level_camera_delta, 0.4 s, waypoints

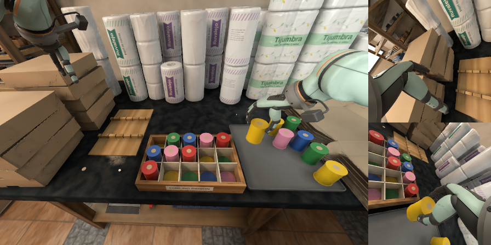R 208 287 305, 0 100 0, -61 0 79, 41, tips 13 14 105, 18 67 105, 3 67 105. L -344 145 401, -1 100 0, 72 0 -70, 81, tips 12 10 103, 18 -89 104, 3 -90 105. Base. Head 14 29. Camera 448, -3 65 76, 100 5 0

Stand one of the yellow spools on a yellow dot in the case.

R400500510500505501484t501517496i499490499m500491498 L500500500500499499500t500500500i500500500m500500500 B500500500 E499501
